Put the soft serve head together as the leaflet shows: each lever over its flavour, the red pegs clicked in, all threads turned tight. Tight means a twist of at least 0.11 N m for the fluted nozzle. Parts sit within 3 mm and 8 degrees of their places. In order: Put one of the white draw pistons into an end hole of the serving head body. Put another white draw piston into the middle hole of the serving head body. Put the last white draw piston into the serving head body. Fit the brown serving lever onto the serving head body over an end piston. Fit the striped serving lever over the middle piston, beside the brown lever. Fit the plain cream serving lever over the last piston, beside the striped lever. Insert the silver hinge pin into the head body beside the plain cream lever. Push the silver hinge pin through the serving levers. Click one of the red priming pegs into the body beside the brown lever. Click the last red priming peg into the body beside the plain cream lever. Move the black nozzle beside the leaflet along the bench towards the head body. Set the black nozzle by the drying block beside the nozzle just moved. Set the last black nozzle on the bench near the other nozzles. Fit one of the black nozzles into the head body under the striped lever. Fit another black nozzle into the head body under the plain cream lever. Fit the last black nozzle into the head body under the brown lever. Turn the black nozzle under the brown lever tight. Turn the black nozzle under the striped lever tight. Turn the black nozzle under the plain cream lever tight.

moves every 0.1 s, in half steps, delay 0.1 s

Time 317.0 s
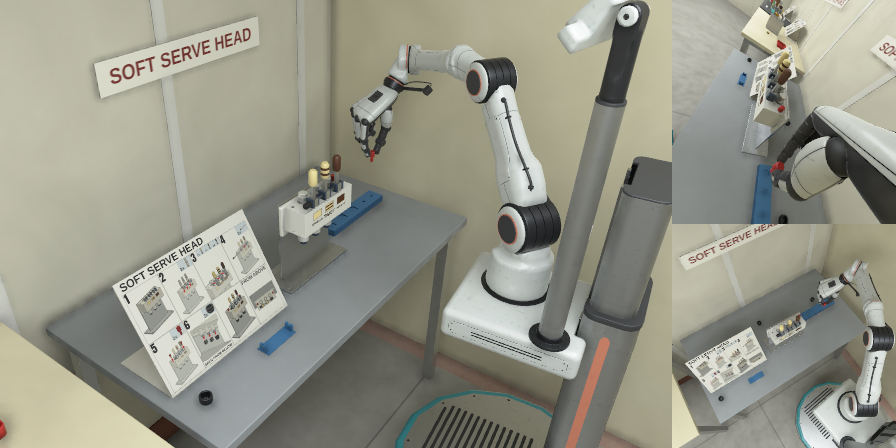C532 R533703681498600502417500444003t521548676i523581678m509564589r485560580l469560572e597623610

R481444403494472498500
R475456398496470499500
R473466398496472499500
R468476397496474499500
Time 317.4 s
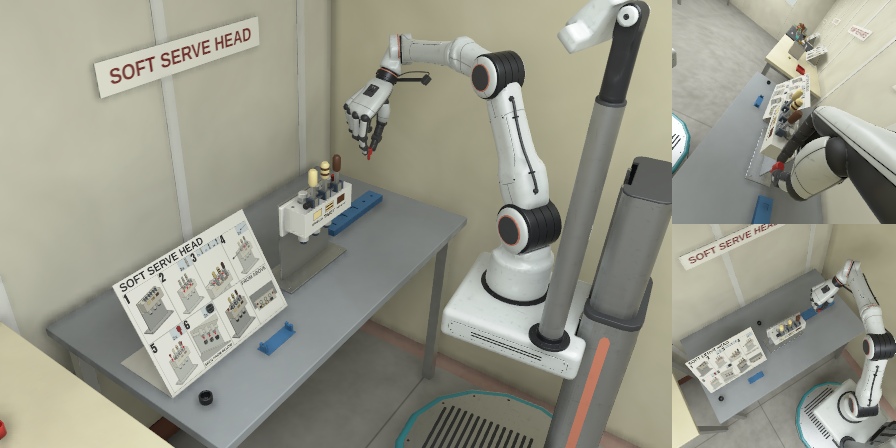C532 R529692660498600501430500428003t521548676i523581678m509564589r485560580l469560572e597616598

R464486396496474499500
R462492395496472499500
R461496396499474499500
R460498395497474500500
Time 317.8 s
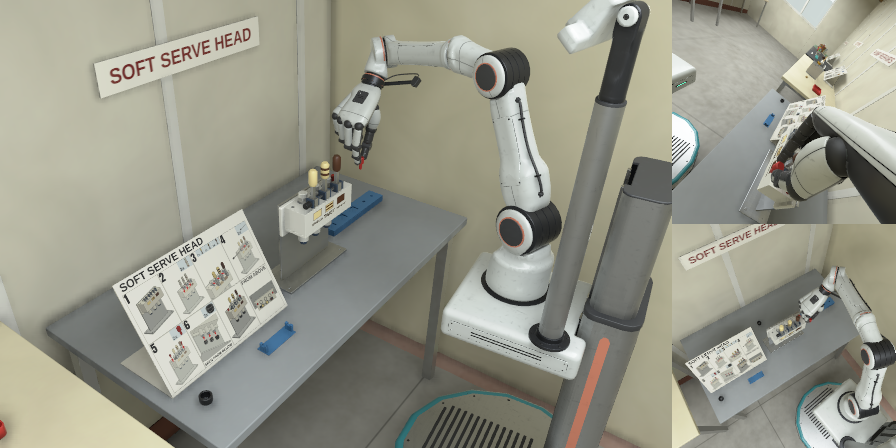C532 R521690639499600500446500416003t521548676i523581678m509564589r485560580l469560572e596612588

R460498395497474500500
R457498398497476500500
R454498401497476500500
R447498403497474500500
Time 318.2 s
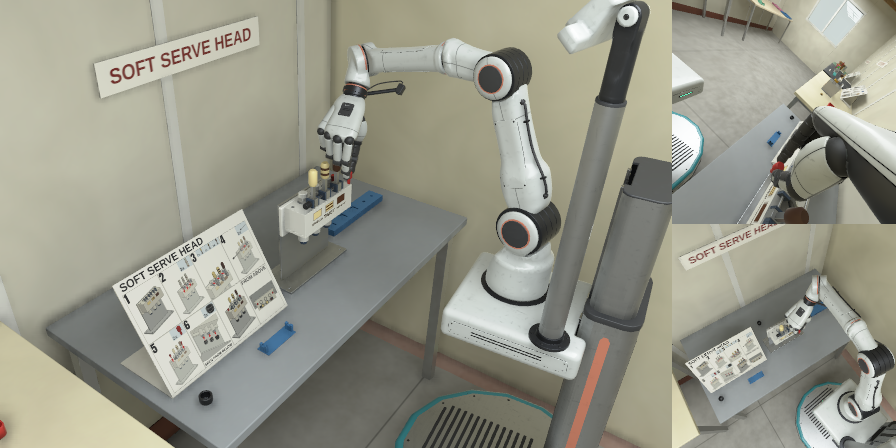C532 R512690616499600500462500407003t521548676i523581678m509564589r485560580l469560572e595610580

R442498406497474503500
R439500409497474503500
R435500410496474502500
R430500416499474501500
